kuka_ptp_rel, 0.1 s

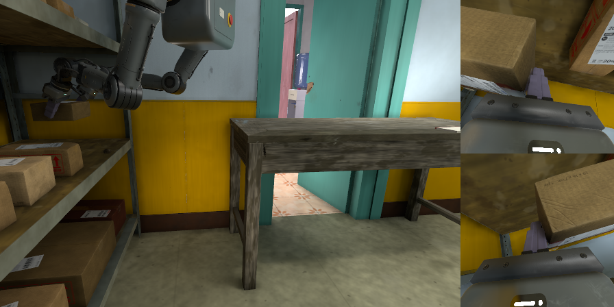R joints 26 -7 0 75 -38 -64 18, 660 -54 708, 49 40 -77, -44 88 17, 0. L joints 16 2 -28 94 41 -77 5, 590 139 703, 54 5 -84, -28 95 -12, 0. Torso joints 422. Base. Camera -361 928 827, 25 -93 -26, -97 -26 2

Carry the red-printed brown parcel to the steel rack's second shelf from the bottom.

R: PTP_REL {A1 -0.10, A2 -0.03, A3 -0.07, A4 0.08, A5 0.04, A6 0.00, A7 0.03}
R: GRIP(1.1)
L: PTP_REL {A1 -0.09, A2 0.09, A3 0.01, A4 0.13, A5 0.02, A6 -0.04, A7 -0.03}
L: GRIP(0.3)
SET_base({forward 16.9, left 7.0, turn_left 0.00})
